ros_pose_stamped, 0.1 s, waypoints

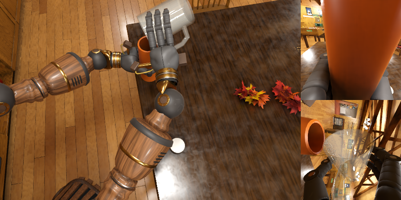R 766 -97 1221, 78 61 8, -21 13 97, 88, tips 0 -53 145, 23 52 147, 0 52 147, -23 48 146. L 768 -98 1045, 53 -85 -2, -85 -53 0, 5, tips 0 18 141, 23 -5 142, 0 -5 142, -23 -5 141. Camera 389 -329 1701, 32 25 -91, 56 -83 -2
right_pose: {position: {x: 0.7656, y: -0.0972, z: 1.2212}, orientation: {x: 0.224, y: 0.639, z: 0.620, w: 0.397}}
right_gripper: {position: 0.0876}
right_thumb: {thumb_x: 0.0000, thumb_y: -0.0533, thumb_z: 0.1449}
right_index: {index_x: 0.0230, index_y: 0.0518, index_z: 0.1467}
right_middle: {middle_x: 0.0000, middle_y: 0.0519, middle_z: 0.1468}
right_ring: {ring_x: -0.0230, ring_y: 0.0480, ring_z: 0.1463}
left_pose: {position: {x: 0.7680, y: -0.0982, z: 1.0455}, orientation: {x: 0.625, y: -0.346, z: 0.612, w: 0.338}}
left_gripper: {position: 0.0048}
left_thumb: {thumb_x: 0.0000, thumb_y: 0.0175, thumb_z: 0.1407}
left_index: {index_x: 0.0230, index_y: -0.0046, index_z: 0.1422}
left_middle: {middle_x: 0.0000, middle_y: -0.0049, middle_z: 0.1420}
left_ring: {ring_x: -0.0230, ring_y: -0.0047, ring_z: 0.1410}

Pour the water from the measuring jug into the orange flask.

right_pose: {position: {x: 0.7655, y: -0.0974, z: 1.2214}, orientation: {x: 0.228, y: 0.638, z: 0.622, w: 0.393}}
right_gripper: {position: 0.0727}
right_thumb: {thumb_x: 0.0000, thumb_y: -0.0157, thumb_z: 0.1390}
right_index: {index_x: 0.0230, index_y: 0.0327, index_z: 0.1459}
right_middle: {middle_x: 0.0000, middle_y: 0.0328, middle_z: 0.1461}
right_ring: {ring_x: -0.0230, ring_y: 0.0274, ring_z: 0.1446}
left_pose: {position: {x: 0.7679, y: -0.0983, z: 1.0460}, orientation: {x: 0.629, y: -0.345, z: 0.611, w: 0.334}}
left_gripper: {position: 0.0000}
left_thumb: {thumb_x: 0.0000, thumb_y: 0.0031, thumb_z: 0.1364}
left_index: {index_x: 0.0230, index_y: 0.0005, index_z: 0.1407}
left_middle: {middle_x: 0.0000, middle_y: 0.0011, middle_z: 0.1400}
left_ring: {ring_x: -0.0230, ring_y: 0.0029, ring_z: 0.1384}
